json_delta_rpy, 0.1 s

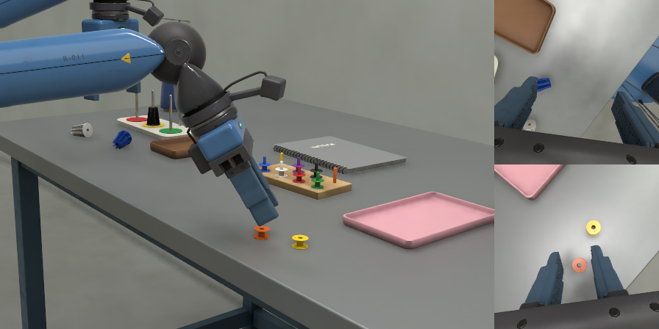R 542 -391 41, 43 -28 -86, -54 -84 0, 37. L 514 78 126, 1 0 -100, -90 -43 -1, 94. Camera 87 -1111 323, 49 83 -26, 86 -51 2

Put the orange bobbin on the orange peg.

{"right": {"position": {"x": 0.1, "y": -0.1, "z": -4.6}}}
